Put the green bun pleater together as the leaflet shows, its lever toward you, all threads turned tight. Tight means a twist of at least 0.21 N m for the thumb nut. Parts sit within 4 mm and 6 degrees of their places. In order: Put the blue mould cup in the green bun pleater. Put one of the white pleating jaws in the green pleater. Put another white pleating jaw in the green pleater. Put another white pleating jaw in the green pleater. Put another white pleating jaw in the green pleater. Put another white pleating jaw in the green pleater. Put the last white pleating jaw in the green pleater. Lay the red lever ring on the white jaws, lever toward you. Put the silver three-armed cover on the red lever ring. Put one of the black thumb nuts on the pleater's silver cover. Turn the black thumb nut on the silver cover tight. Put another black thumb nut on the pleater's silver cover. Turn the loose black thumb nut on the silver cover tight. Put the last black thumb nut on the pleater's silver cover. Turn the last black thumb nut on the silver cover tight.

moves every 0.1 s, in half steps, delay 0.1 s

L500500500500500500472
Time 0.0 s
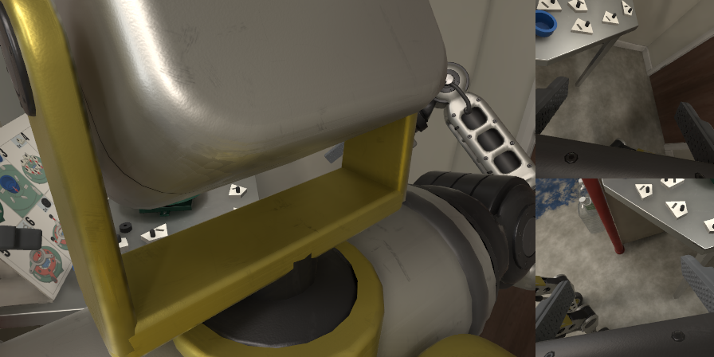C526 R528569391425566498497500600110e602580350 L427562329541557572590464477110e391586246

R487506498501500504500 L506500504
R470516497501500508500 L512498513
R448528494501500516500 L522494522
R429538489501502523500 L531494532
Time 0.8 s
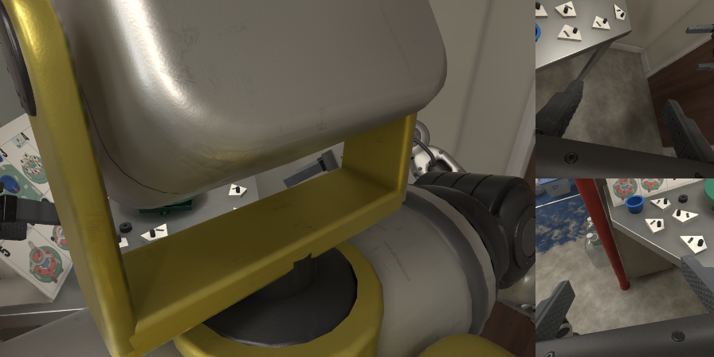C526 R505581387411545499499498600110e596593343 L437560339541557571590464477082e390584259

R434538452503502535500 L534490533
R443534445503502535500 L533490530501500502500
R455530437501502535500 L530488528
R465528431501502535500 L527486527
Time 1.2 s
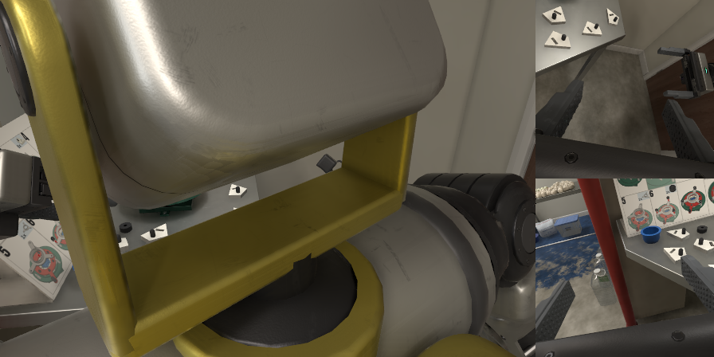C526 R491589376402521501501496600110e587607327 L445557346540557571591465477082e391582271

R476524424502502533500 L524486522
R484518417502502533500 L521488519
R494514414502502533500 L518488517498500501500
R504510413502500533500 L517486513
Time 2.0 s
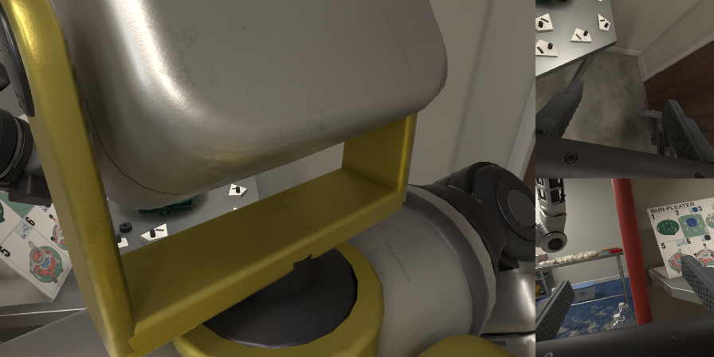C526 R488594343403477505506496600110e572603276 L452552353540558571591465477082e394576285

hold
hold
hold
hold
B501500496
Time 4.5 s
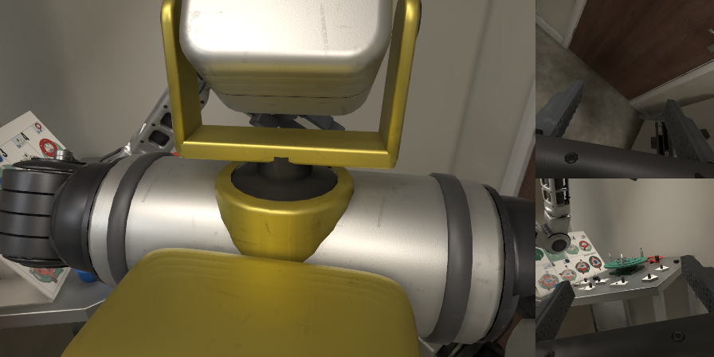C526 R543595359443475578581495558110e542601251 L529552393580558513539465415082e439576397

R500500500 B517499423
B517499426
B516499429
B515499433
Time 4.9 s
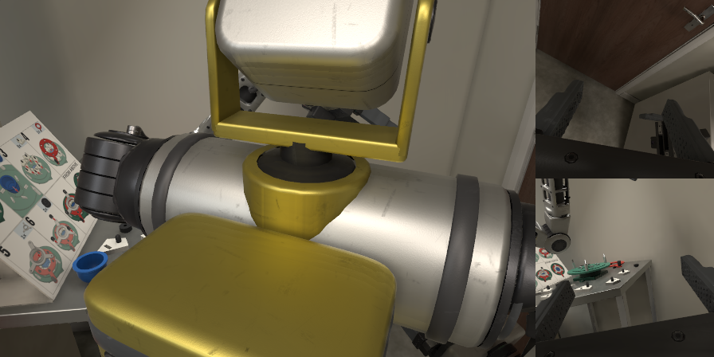C526 R556595355460475588591495540110e535602250 L549552392581558496521465409082e459576411

B514499438
B513499443
B512499449
L498498501 B510499455
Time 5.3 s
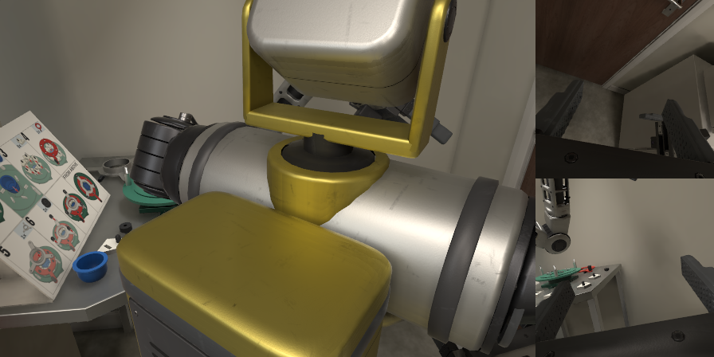C526 R568595349477475594597495523110e526602251 L568552387579558481504465406082e483576423

B509500461
R498500501 L498500501 B507500468
B506500475
B504500482
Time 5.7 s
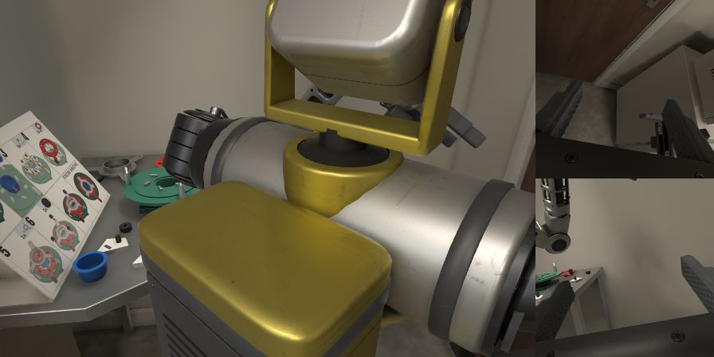C526 R574595345488475596599495511110e520602252 L578552382577558472492465407082e502576429

B502500489
hold
B504500502
R501500502 B511500506
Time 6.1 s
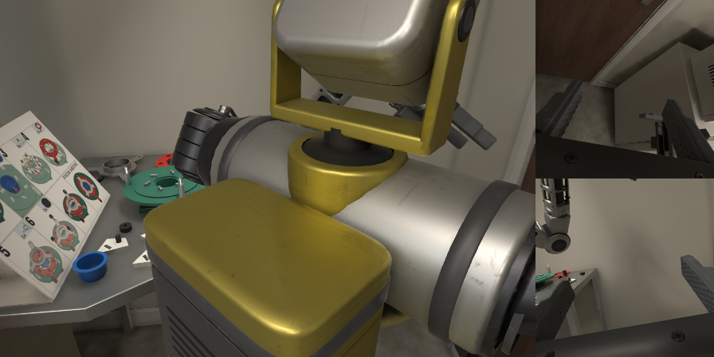C526 R575595344490475596599495509110e519602252 L580552381576558471490465407082e505576430

B518500509
B525500512
R500500500 L501500502 B531501515
B537501518
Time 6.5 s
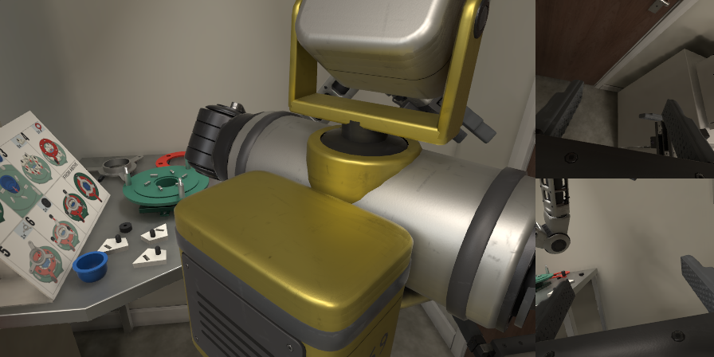C526 R580595352487475596599495512110e526602258 L584552390577558473493465406082e507576434

B543501521
B548501524
B553501527
B557501529
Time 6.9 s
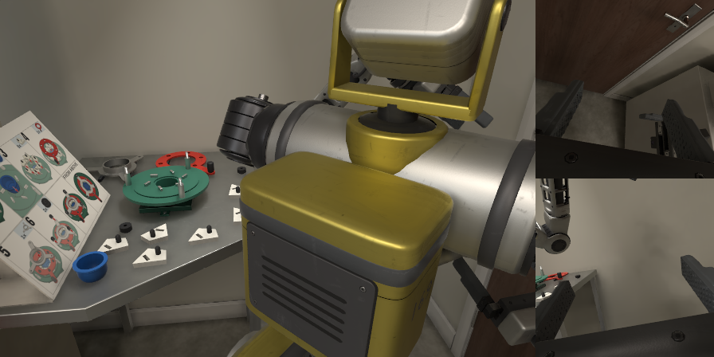C526 R591595371481475595598495519110e543602272 L593552409579558478500465406082e512576447

B561502531
B565502532
B567502534
L501500502500498500500 B569502535
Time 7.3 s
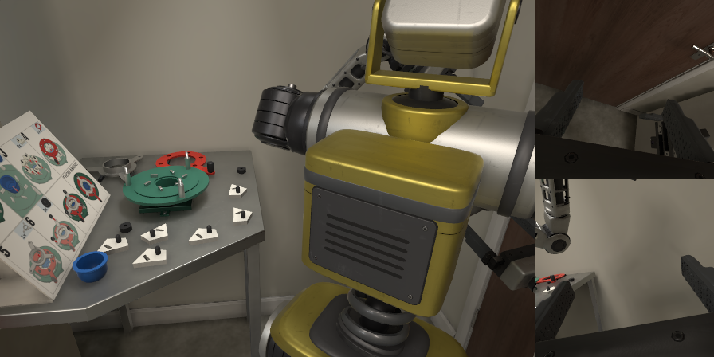C526 R605595399472475593596495528110e565602295 L602552437580558486509465407082e518576466

L498500501 B571502535
B571503536
B571503536
B571502536
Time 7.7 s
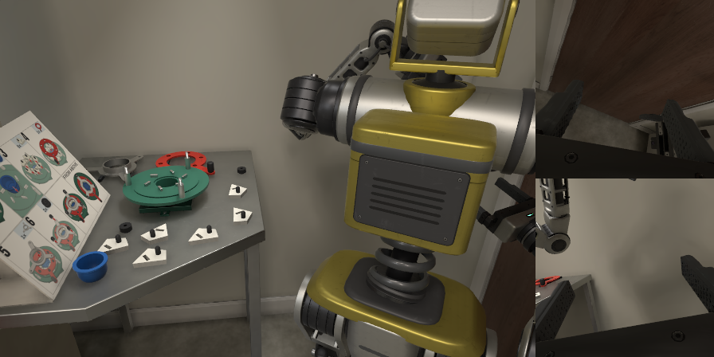C526 R616595432462475589592495539110e588602324 L610552469581558496520465408082e523576489

B569502535
B567502534
B565502532
B562502531
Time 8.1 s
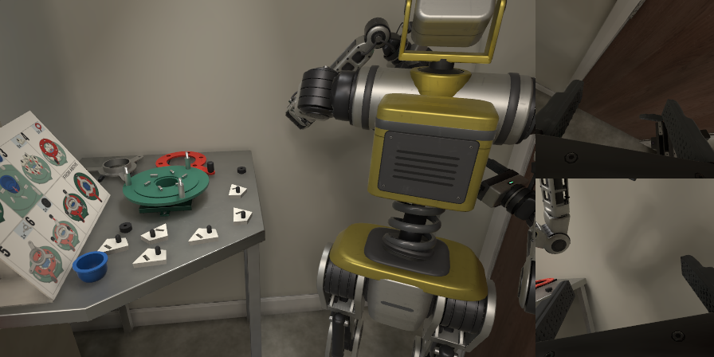C526 R624595465452475584588495548110e608602355 L614552501581558504530465411082e525576512

B557502529
B553501527
B548501524
B543501521
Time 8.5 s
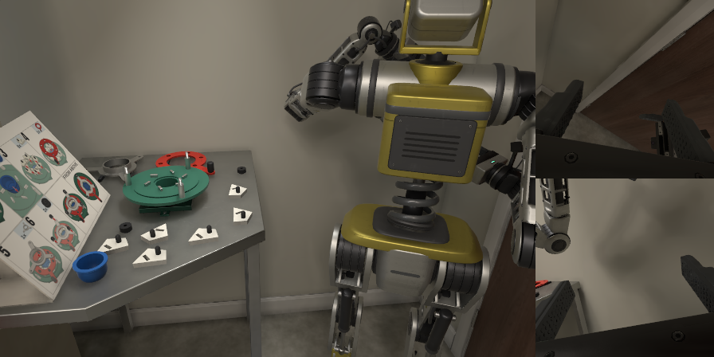C526 R628595493445475580583495556110e622602383 L614552528581558511537465414082e525576532

B537501518
L501500497 B531500516
B524500513
B517500509
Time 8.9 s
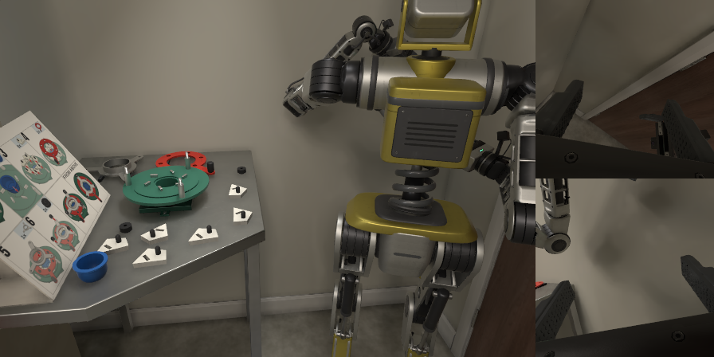C526 R629595510441475577580495560110e630602401 L614553544580558516542465416082e524576544

B511500505
hold
L499498498
hold
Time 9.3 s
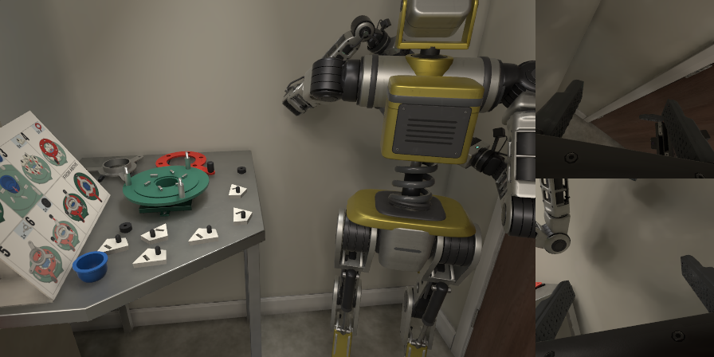C526 R629595514440475576579495561110e632602407 L613552548580558517543465417082e524576548

hold
hold
hold
B500500503
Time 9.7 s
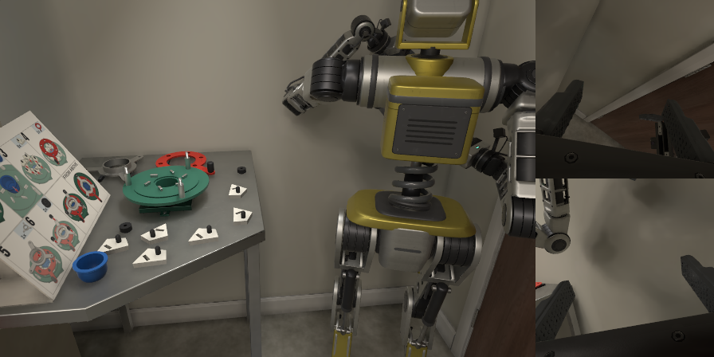C526 R629595514440475576579495561110e632602407 L613552548580558517543465417082e524575548

B501500508
B503500514
B504500520
B505500526
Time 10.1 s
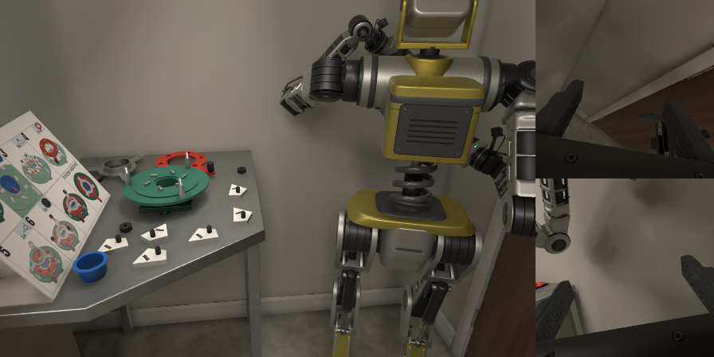C526 R627595516438475574577495563110e633602408 L611552550579558519545465418082e522575547

B506500532
B507500538
L498500501 B508500543
R498500501 B509501547
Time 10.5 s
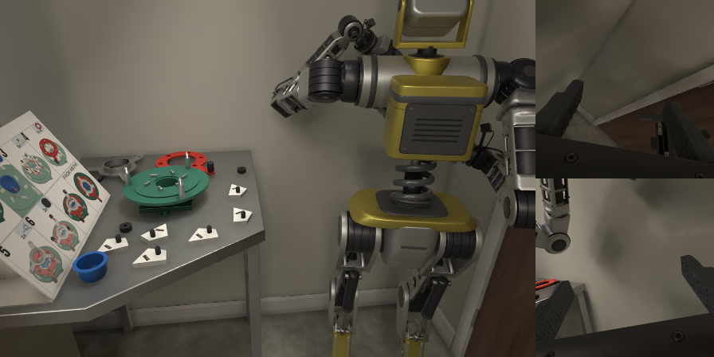C526 R621595522430475567570495571110e638602415 L601552554577558528554465423082e514575543

B510501552
B511501557
B512500561
B512500564
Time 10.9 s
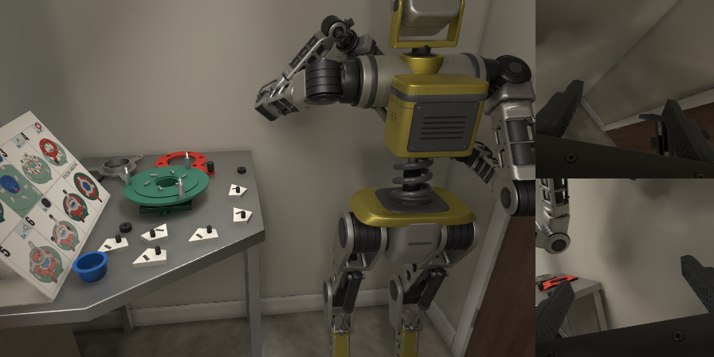C526 R610595531420475555557495582110e644602428 L585552559571558540566465433082e501575534

B513501568
B514501572
B514501575
B514501577
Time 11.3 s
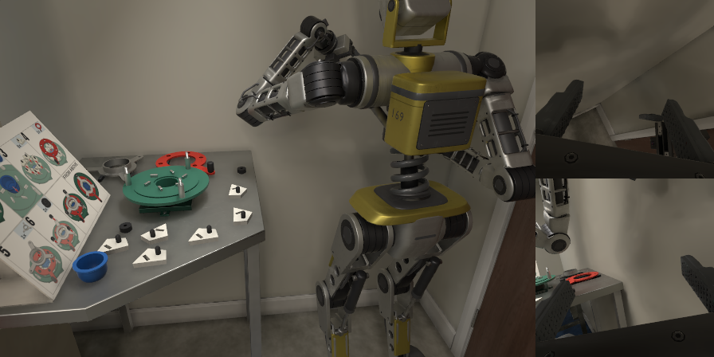C526 R594595540410475536539495592110e649602446 L564552562561558554578465449082e488575520

B515501579
B516501581
B516501583
B516502584
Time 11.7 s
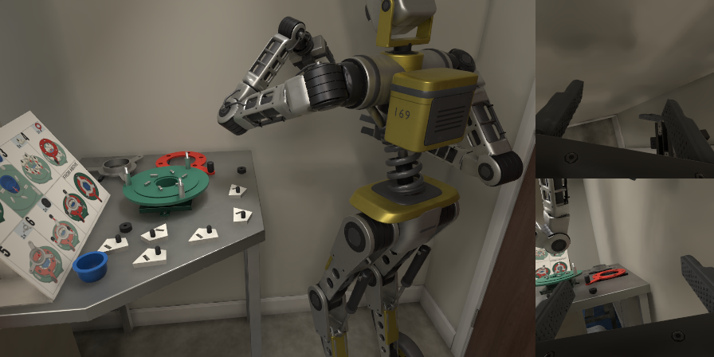C526 R575595546404475513515495599110e651602467 L540552559546558567589465469082e476575500

L499500498 B516502584
B516501584
B515501584
B515501583
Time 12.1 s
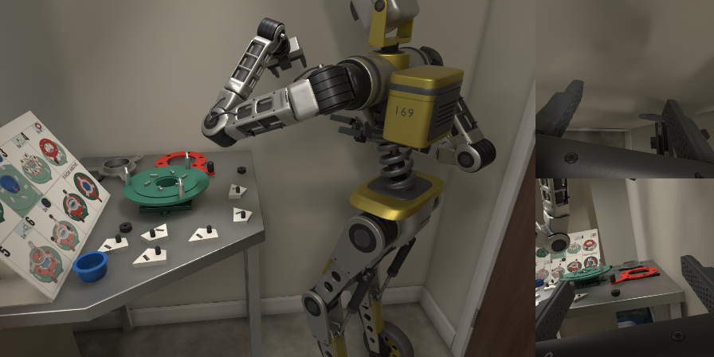C526 R552595546404475488489495599110e646602490 L515552550527558577593465493082e469576476

B515501582
B515501580
B515501578
B515501576
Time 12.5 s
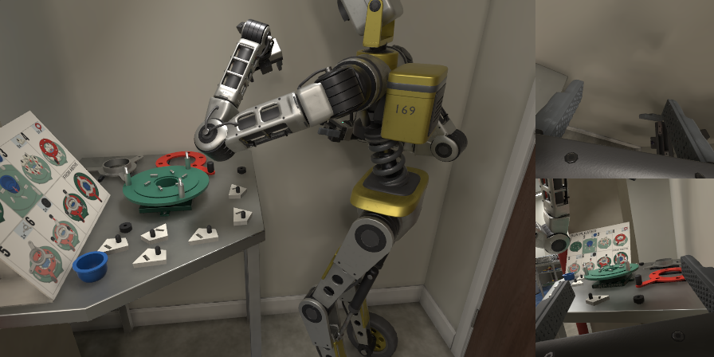C526 R532595541410475465465495593110e637602510 L495552535507558581592465517082e469576452

B514501573
B513501570
B512501567
B512501563
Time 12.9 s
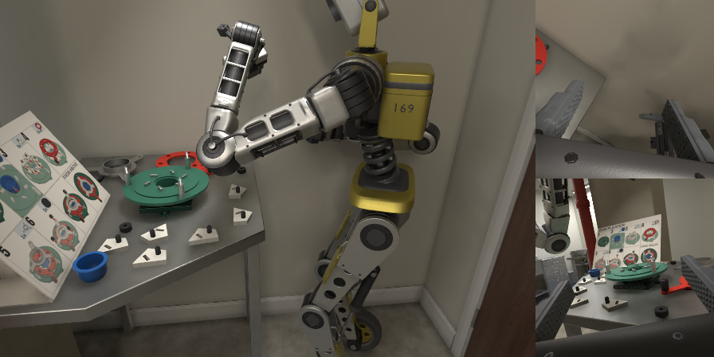C526 R516595532420475445445495583110e624602525 L480552518489558581586465537082e473576431

B511501559
B510500554
L501500502 B509500549
B509500544
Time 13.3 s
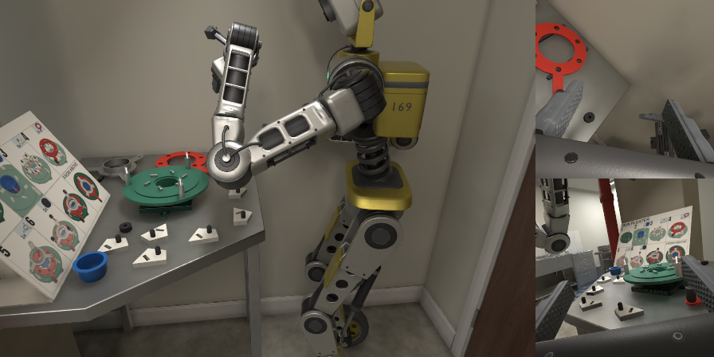C526 R504595522431475432431495572110e612602536 L472552503475558578578465551082e481576415

B508500540
B507500534
B505500528
B504500523
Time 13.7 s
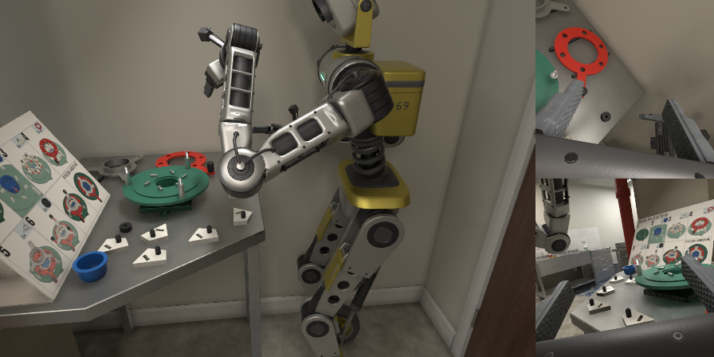C526 R497595515439475425423495564110e602602541 L467552493466558574572465560082e487576406

R501500502 B503500518
L501500502 B502500511
B501500505
hold
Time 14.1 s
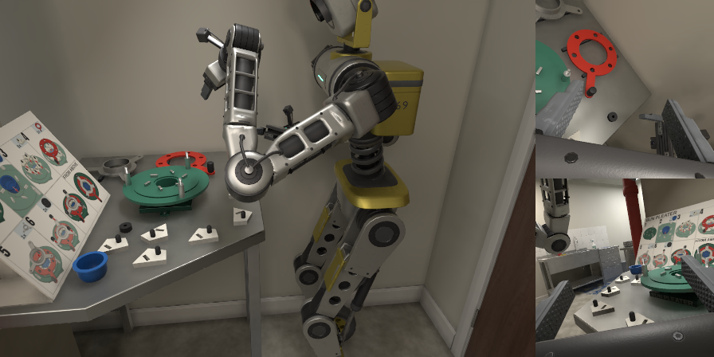C526 R495595512443475422420495560110e598602543 L466552488463558572569465563082e490575402

hold
L485512480496494499500
L470526457493486498500
L457538436491478497500
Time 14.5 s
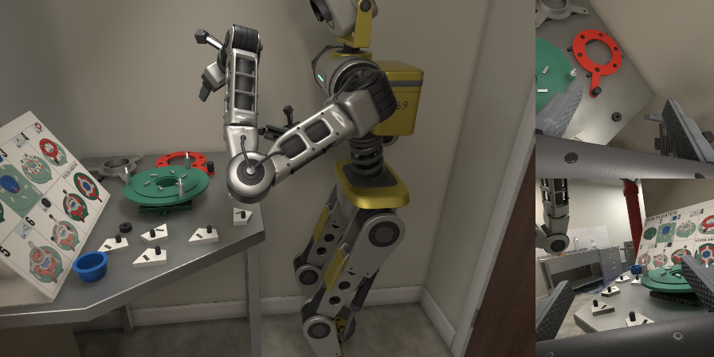C526 R495595512443475422420495560110e597602544 L464554485460560570567466566082e491576401

L448546422486472496500
L442550416486470494500
L441552414486470494500
L443552413486470494500
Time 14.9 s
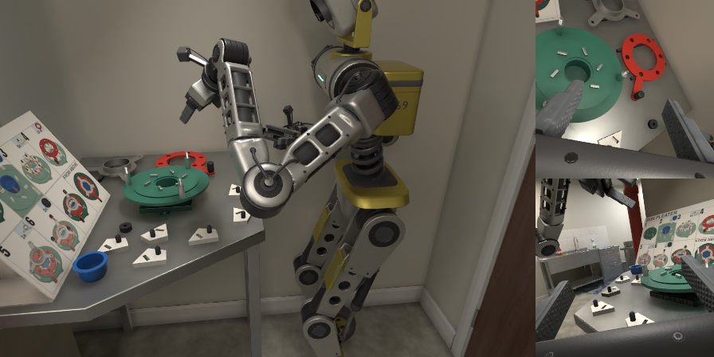C526 R495595512443475422420495560110e597602544 L452564468450567555550471581082e498577391

L443552413486470494500
L443552413487470492500
L443552413487470492500
L445552413487470492500
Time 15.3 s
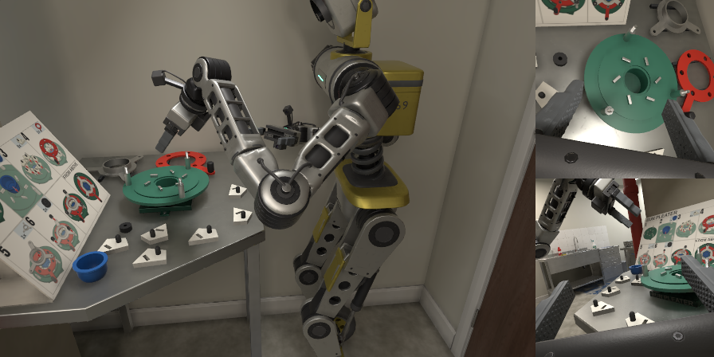C526 R495595512443475422420495560110e597602544 L440576449444575535529478593082e505578384

L445552413488470489500
L445552415488470489500
L447552414489470491500
L449552413491470490500
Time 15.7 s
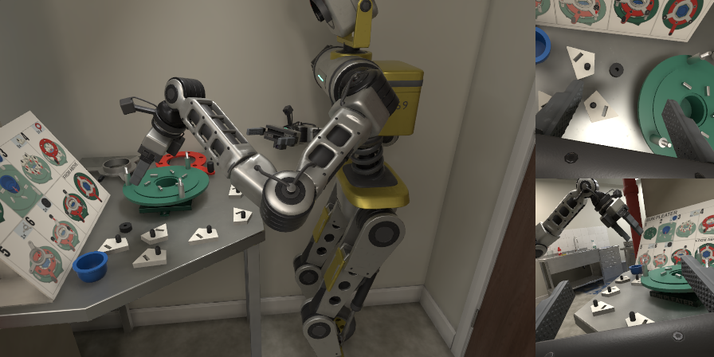C526 R495595512443475422420495560110e597602544 L427588430444582515506486599082e507577382

L450554415490470488500
L449554418490470488500
L449556418492470488500
L450556422492470488500
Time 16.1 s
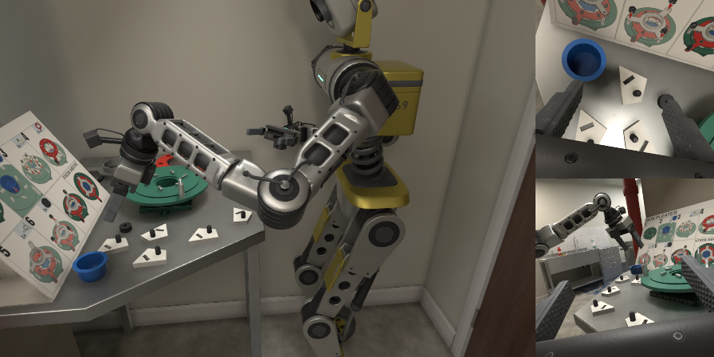C526 R495595512443475422420495560110e597602543 L416600411451587497482493598082e505577383

L456556428494472487500
L468548447495478491500
L482540470496486495500
L490522488497492499500
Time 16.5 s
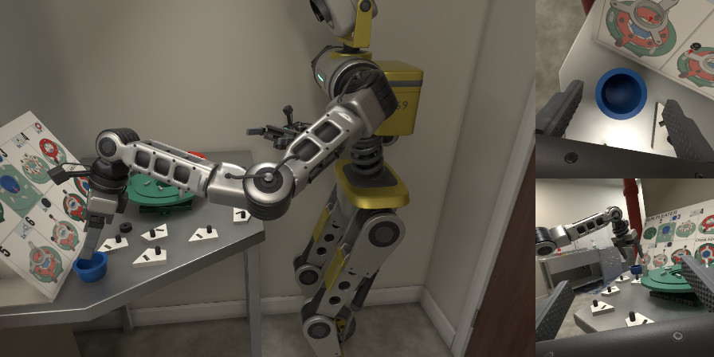C526 R495595512443475422420495560110e597602543 L408611397460590485464500593082e499576389

L497508497
L499500503500500500500
L501500502
L501502502
L497514503
L496524506502502499500
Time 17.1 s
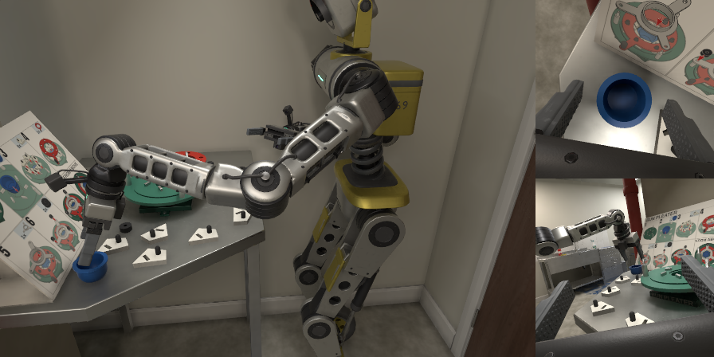C526 R495595512443475422420495560110e597602543 L407613396461590483462500592082e498576390

L496526506
L499522503
L500520500
L500518500
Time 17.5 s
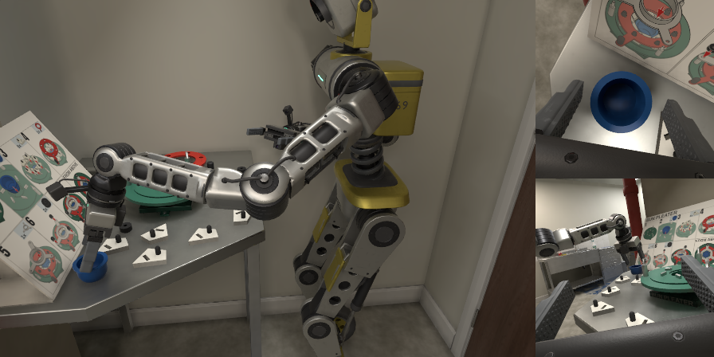C526 R495595512443475422420495560110e597602544 L406619397461591484462500593082e498578392

hold
hold
hold
L500500500500500500479
hold
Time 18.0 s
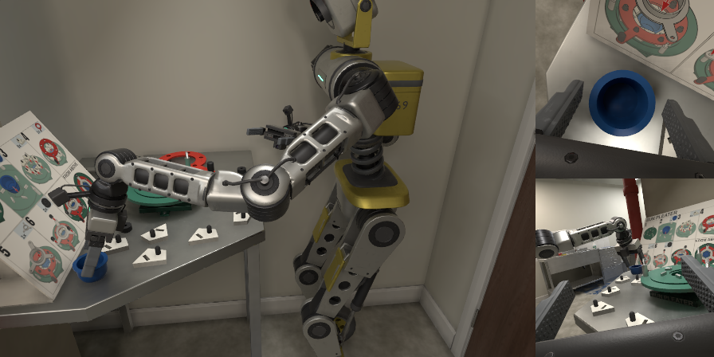C526 R495595512443475422420495560110e597602544 L406621397461591484462500593082e498579392

hold
hold
L501486502
L499464504500500500494
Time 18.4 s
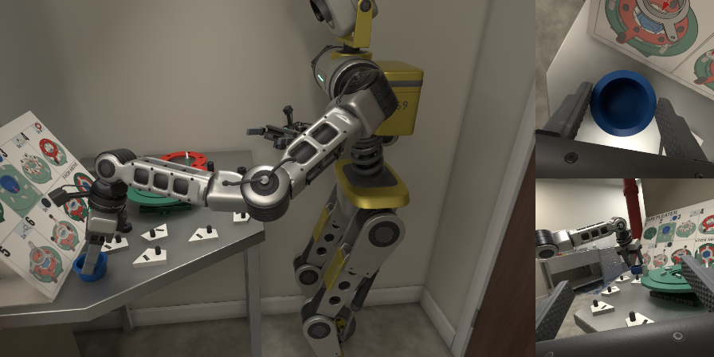C526 R495595512443475422420495560110e597602544 L406621397461591484462500593065e498579392

L505446523
L513438555e490494507
L519442580
L523452593
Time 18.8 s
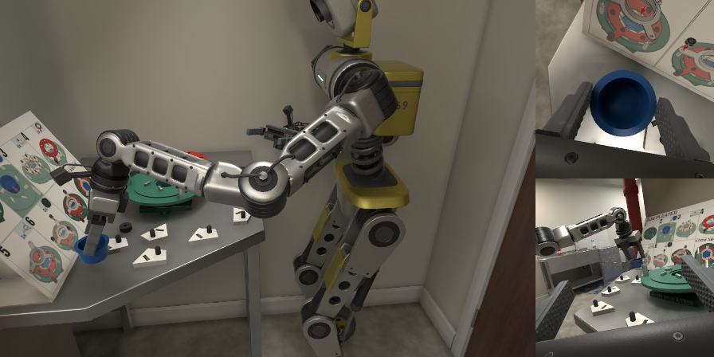C526 R495595512443475422420495560110e597602544 L408611403461591484462500593065e497577392

L525462597
L524468602e477486526
L525474603e474472523
L525478603e471468526
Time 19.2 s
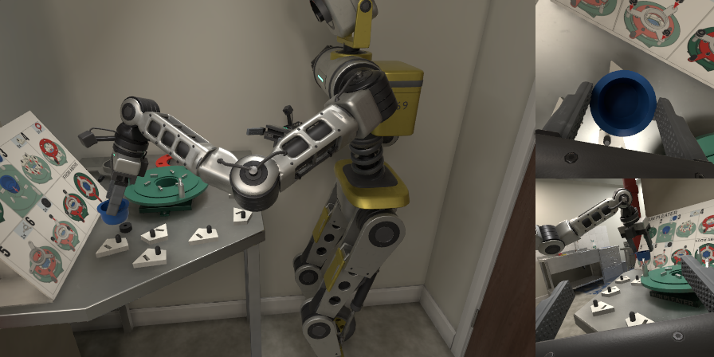C526 R495595512443475422420495560110e597602544 L413602425461591484462500593065e493576397

L527484605e469470533
L527486605e469470539
L525488605e469468548
L525494605e471474555
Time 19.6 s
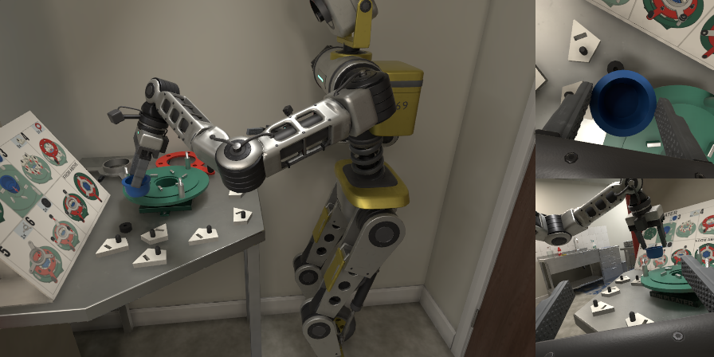C526 R495595512443475422420495560110e597602544 L419598448461591484462500593065e486569404

L527504603e473478561
L526516601e478482562
L519526580e486498555
L511538547
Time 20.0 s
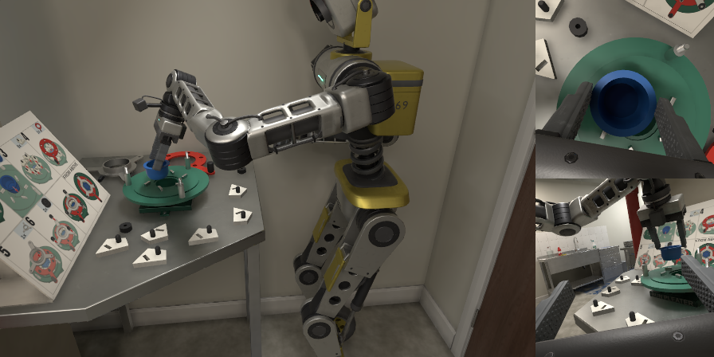C526 R495595512443475422420495560110e597602543 L425598470461591484462500593065e480564417

L504536520
hold
L501504502
hold
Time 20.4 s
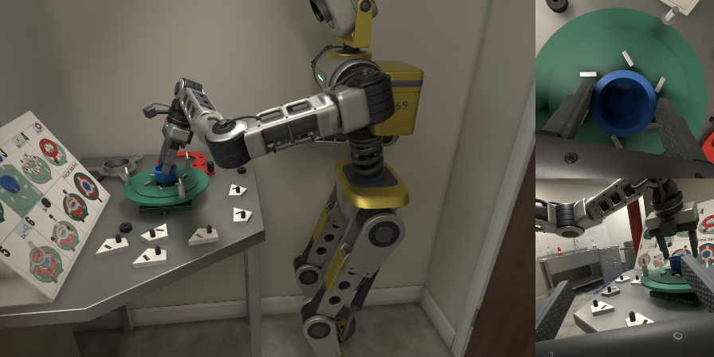C526 R495595512443475422420495560110e597602543 L426605477461591484462500593065e480566422

hold
L500504500
L500512500
L498518501
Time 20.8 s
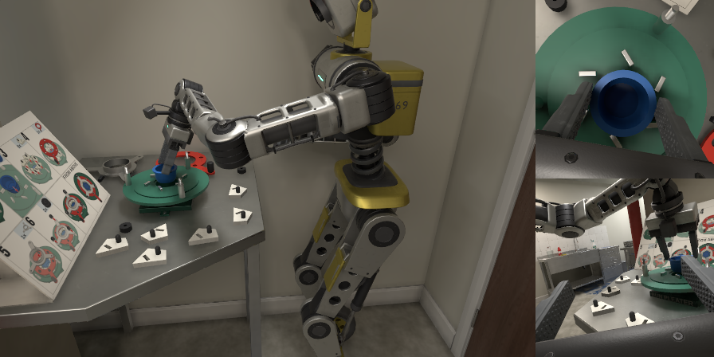C526 R495595512443475422420495560110e597602544 L426605477461591484462500593065e480566422

L498522501
L500524500
L502524499
L499522498
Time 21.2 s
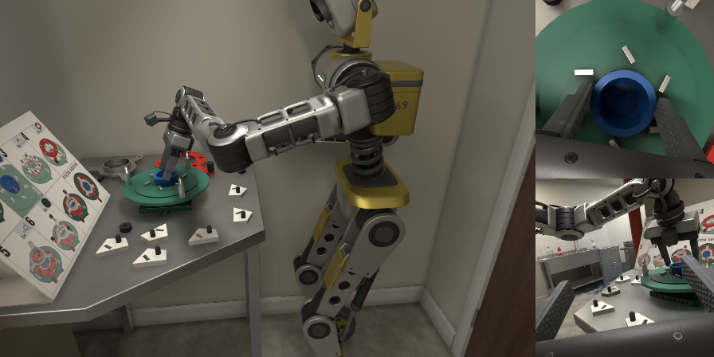C526 R495595512443475422420495560110e597602544 L426610477461591484462500593065e481569422

L500518500
L500514500
L500510500
hold
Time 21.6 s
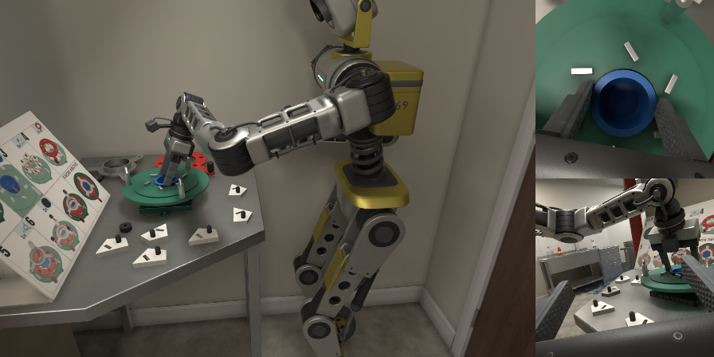C526 R495595512443475422420495560110e597602544 L426614477461591484462500593065e481570422

hold
L500502500500500500510
L500502500500500500509
hold
hold
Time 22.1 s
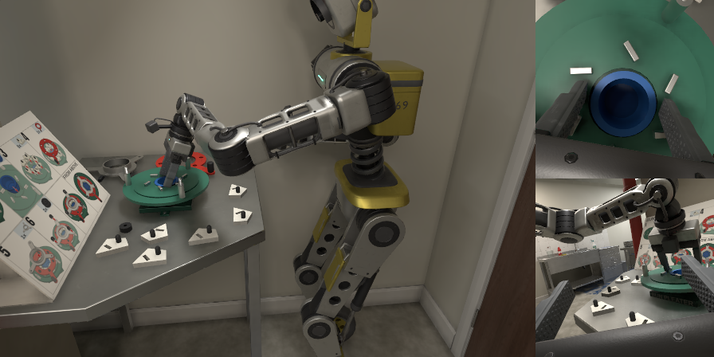C526 R495595512443475422420495560110e597602544 L426614477461591484462500593075e481571422

L500498500
L500480506
L498460507
L501454477500502500500
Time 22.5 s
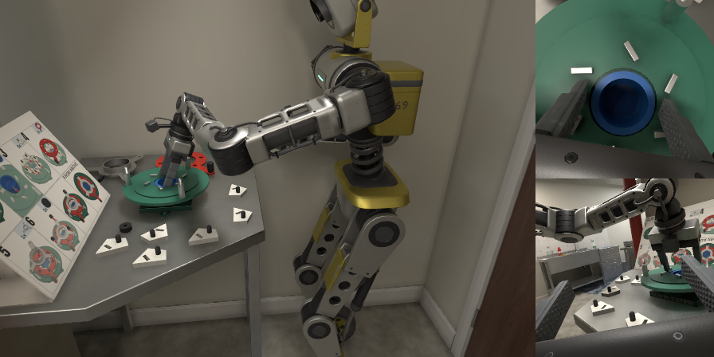C526 R495595512443475422420495560110e597602544 L426613478461591484462500593074e481570423

L504460440500504500500
L506474412499504503500
L509490403499504503500
L508500399501504502500
